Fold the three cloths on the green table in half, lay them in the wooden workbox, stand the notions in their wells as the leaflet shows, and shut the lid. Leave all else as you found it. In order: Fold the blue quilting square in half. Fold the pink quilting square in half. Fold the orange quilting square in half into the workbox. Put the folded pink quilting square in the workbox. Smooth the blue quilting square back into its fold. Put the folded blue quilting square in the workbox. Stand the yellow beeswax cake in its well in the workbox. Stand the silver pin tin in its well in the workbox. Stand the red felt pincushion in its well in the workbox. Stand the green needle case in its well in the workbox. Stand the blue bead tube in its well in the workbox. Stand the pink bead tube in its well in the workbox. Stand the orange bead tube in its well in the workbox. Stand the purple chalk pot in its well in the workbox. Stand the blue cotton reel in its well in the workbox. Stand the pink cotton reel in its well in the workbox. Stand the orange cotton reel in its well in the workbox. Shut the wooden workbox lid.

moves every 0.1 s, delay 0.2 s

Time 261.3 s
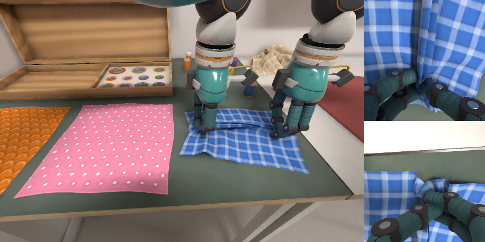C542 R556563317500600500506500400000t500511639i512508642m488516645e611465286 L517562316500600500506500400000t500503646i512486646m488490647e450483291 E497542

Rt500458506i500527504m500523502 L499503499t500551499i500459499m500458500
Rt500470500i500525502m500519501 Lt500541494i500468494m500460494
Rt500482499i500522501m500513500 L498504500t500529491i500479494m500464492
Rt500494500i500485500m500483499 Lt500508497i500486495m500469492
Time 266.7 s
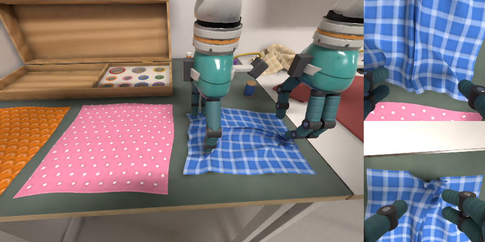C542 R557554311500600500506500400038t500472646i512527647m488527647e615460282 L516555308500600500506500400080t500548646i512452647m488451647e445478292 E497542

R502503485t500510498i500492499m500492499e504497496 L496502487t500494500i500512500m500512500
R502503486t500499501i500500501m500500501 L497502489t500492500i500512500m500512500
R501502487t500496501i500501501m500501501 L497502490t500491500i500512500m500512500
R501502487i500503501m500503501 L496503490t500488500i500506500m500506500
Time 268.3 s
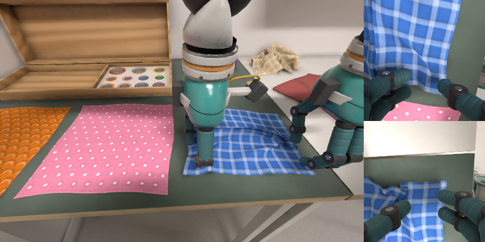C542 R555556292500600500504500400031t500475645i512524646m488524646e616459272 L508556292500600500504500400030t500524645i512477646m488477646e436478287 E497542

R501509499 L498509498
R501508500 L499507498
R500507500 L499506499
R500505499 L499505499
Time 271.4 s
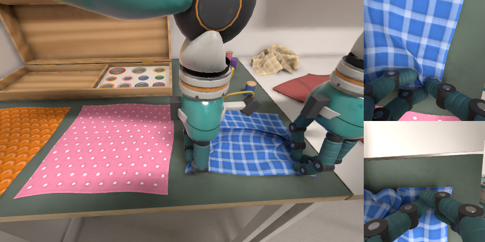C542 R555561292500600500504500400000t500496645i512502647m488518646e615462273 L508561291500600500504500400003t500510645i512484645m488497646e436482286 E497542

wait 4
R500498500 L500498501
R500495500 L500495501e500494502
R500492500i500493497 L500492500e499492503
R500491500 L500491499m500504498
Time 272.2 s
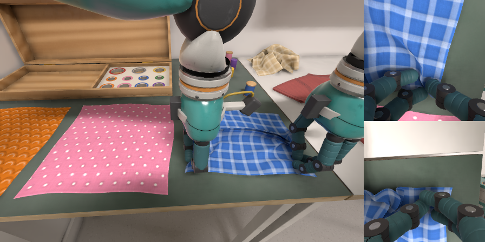C542 R555561292500600500504500400000t500497645i512503647m488515645e615462273 L508561291500600500505500400002t500510644i512485645m488497646e436481286 E497542

R500491500 L501491499
R500492500 L501492500
Rt500504497i500496497
hold
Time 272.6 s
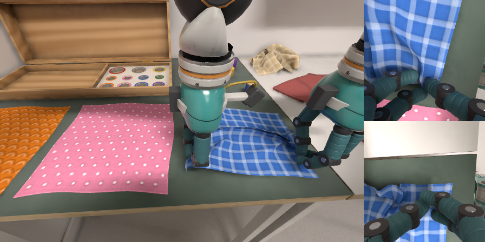C542 R559559297500600500506500400000t500497645i512503647m488515645e620461279 L511558296500600500506500400001t500509644i512485645m488497646e439480291 E497542

Rt500501499i500499498m500502501
Ri500498499
L500500500
Rt500501499i500498499
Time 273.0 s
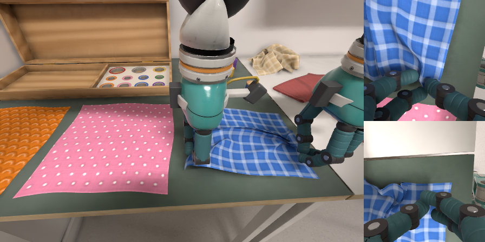C542 R559558297500600500506500400000t500497644i512504646m488515645e620461278 L511557296500600500506500400001t500509644i512485645m488497646e439479291 E497542

hold
hold
hold
hold
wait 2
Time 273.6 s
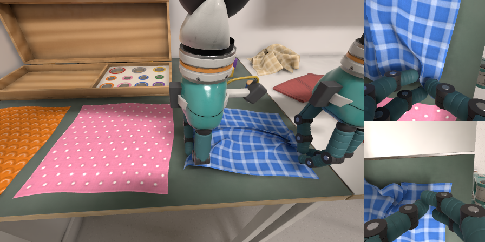C542 R559558297500600500506500400000t500496644i512504646m488517646e620461278 L511557296500600500506500400001t500509644i512485645m488497646e439479291 E497542

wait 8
Rt500501499
Ri500499499
hold
hold
Rt500501500
Rt500493501i500507501m500503500
Rt500482501i500516501m500507500
Rt500482501i500522501m500509501
Rt500483500
Rt500490500
Rt500495500i500503500
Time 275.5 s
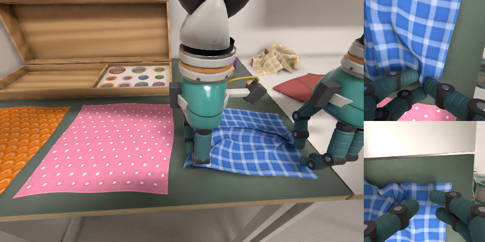C542 R559558297500600500506500400021t500482645i512517647m488522646e620461278 L511557296500600500506500400001t500509644i512485645m488497646e439479291 E497542

hold
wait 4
R499501500
R498502500
R499503499
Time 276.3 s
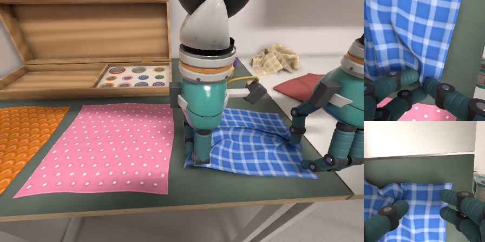C542 R559558297500600500506500400036t500473645i512526647m488526647e620461278 L511557296500600500506500400001t500509644i512485645m488497646e439479291 E497542

R499503499
R499503500
R500504500
R500505500
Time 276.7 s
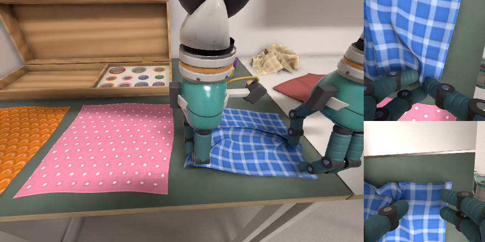C542 R558559297500600500506500400036t500473645i512526647m488526647e620462279 L511557296500600500506500400001t500509644i512485645m488497646e439479291 E497542

R500505500
R500504500
R500504500
R500504500
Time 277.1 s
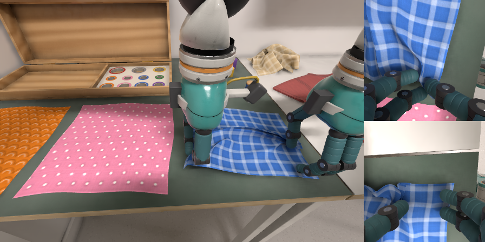C542 R558561297500600500506500400036t500473645i512526647m488526647e619463279 L511557296500600500506500400001t500509644i512485645m488497646e439479291 E497542

R500504500
R500503500
R500503500
hold
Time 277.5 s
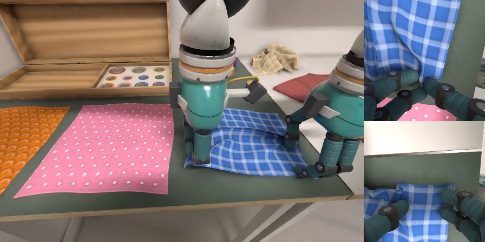C542 R558562297500600500506500400036t500473645i512526647m488526647e619464280 L511557296500600500506500400001t500509644i512485645m488497646e439479291 E497542

hold
Rt500500501
R500502500
Rt500505500i500494500m500494500
Rt500507500m500495500
Rt500512497i500490498m500491498
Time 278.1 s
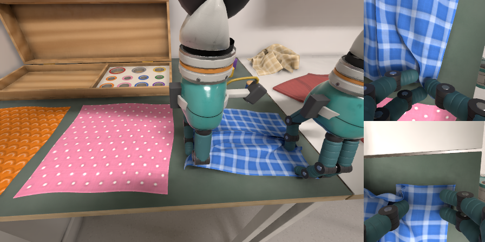C542 R558563297500600500506500400036t500473646i512526647m488526647e619464280 L511558296500600500506500400001t500509644i512485645m488497646e439479291 E497542

Rt500521492i500482494m500484495
Rt500525488i500478492m500480492
Rt500519491i500483494m500484494
Rt500510496i500490497m500490497
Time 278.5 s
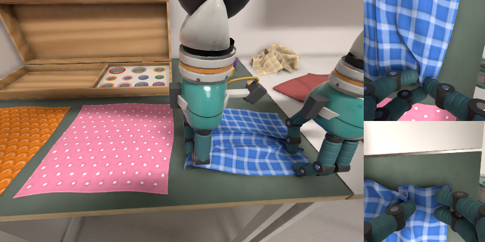C542 R558563297500600500506500400014t500486643i512517645m488516645e619464280 L511558296500600500506500400001t500509644i512485645m488497646e439479291 E497542

Rt500504501i500493499m500495500
Rt500499503i500498501m500498502
Rt500497504i500501502m500500502
Rt500495504i500502502m500502502
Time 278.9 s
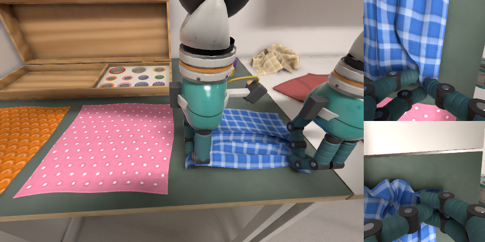C542 R558563297500600500506500400000t500501637i512503641m488504641e619464280 L511557296500600500506500400001t500509644i512485645m488497646e439479291 E497542

Rt500493504i500503502m500503502
Rt500493504i500503502m500503502
Rt500493504i500503502m500503502
Ri500502501m500503502
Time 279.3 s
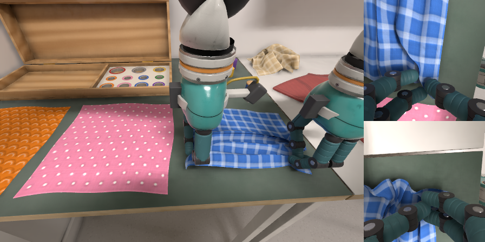C542 R558563297500600500506500400000t500497641i512505644m488505644e619464280 L511558296500600500506500400001t500509644i512485645m488497646e439479291 E497542

Rt500497502i500502501
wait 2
R500498500m500502501
R500494500
R500490500
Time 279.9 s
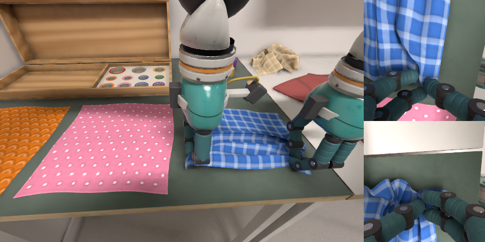C542 R558563297500600500506500400000t500492644i512508646m488507645e619464280 L511557296500600500506500400001t500509644i512485645m488497646e439479291 E497542

R500488500t500495501i500505501m500505501
R500489500t500493501i500506501m500506501
R500491500m500505500
Rt500497500i500503500
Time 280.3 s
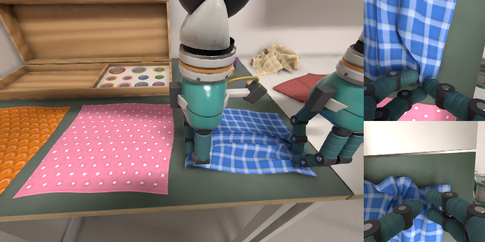C542 R558559297500600500506500400005t500489645i512511647m488511647e619462279 L511557296500600500506500400001t500509644i512485645m488497646e439479291 E497542

hold
R500500500
hold
Rt500496500i500504500m500504500
R500502500t500489500i500511500m500512500e498498501
R500503500m500511500
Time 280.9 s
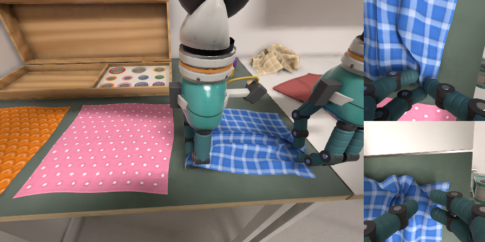C542 R558557297500600500506500400013t500484645i512515647m488514646e620461279 L511557296500600500506500400001t500509644i512485645m488497646e439479291 E497542

R499504500
R500506499
R501505499
R501505500
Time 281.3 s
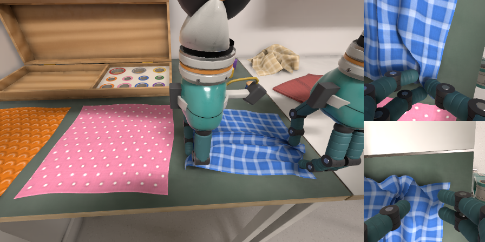C542 R554557291500600500504500400034t500474645i512524647m488525646e615460272 L508556291500600500504500400001t500509644i512485645m488497646e435478287 E497542

R500505500
R500506500
R500506500
R500505500
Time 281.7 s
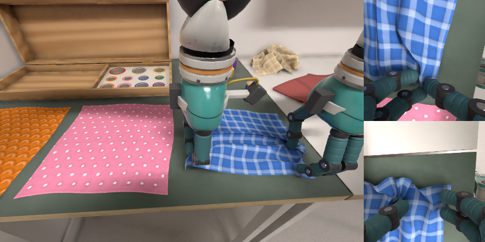C542 R554559291500600500504500400035t500473645i512525647m488526646e615461273 L508556291500600500504500400001t500509644i512485645m488497646e435478287 E497542

R500504500
R500504500
hold
hold
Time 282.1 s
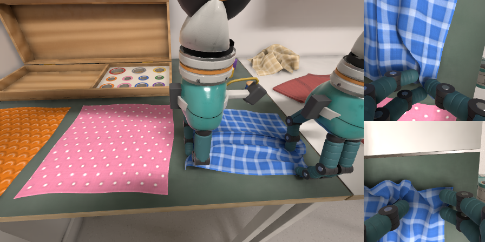C542 R554561291500600500504500400035t500474645i512525647m488526646e615462273 L508556291500600500504500400001t500509644i512485645m488497646e435478287 E497542

Rt500499500
Rt500508500i500491500m500491500
Rt500511500i500490500m500490501
Ri500490500m500490500
hold
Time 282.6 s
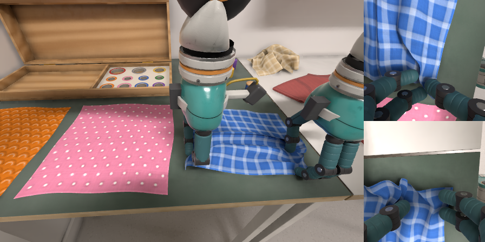C542 R554561291500600500504500400030t500477645i512523647m488524647e615462273 L508556291500600500504500400001t500509644i512485645m488497646e435478287 E497542

Rm500492499
hold
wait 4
R500502502
hold
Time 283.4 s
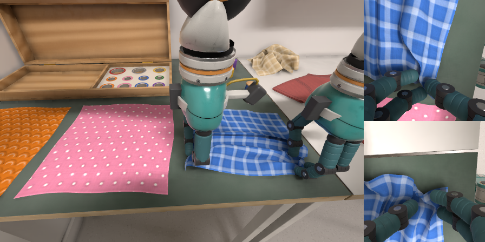C542 R554561290500600499504499400018t500484645i512515647m488522648e615462273 L508556291500600500504500400001t500509644i512485645m488497646e435478287 E497542

R500501501
R500500501
hold
hold
